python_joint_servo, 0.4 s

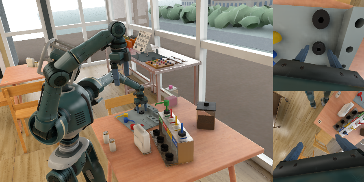R joints 154 7 -125 52 -27 115 -141, 406 -94 1466, 0 0 -100, 0 100 0, 110. L joints 77 89 -131 50 132 -52 -105, 200 741 854, 0 -1 -100, 77 64 0, 62. Torso joints 481. Base. Camera 788 -996 1804, -31 87 -38, 95 30 -8
right.servo_j([2.697, 0.125, -2.185, 0.912, -0.478, 2.009, -2.467])
right.gripper.move(0.110)
left.servo_j([1.351, 1.552, -2.291, 0.875, 2.300, -0.904, -1.826])
left.gripper.move(0.062)
torso.move(0.481)
base.move(0.000, 0.000, 0.000)

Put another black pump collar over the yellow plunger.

left.servo_j([1.278, 1.502, -2.322, 0.831, 2.427, -0.866, -1.883])
left.gripper.move(0.050)
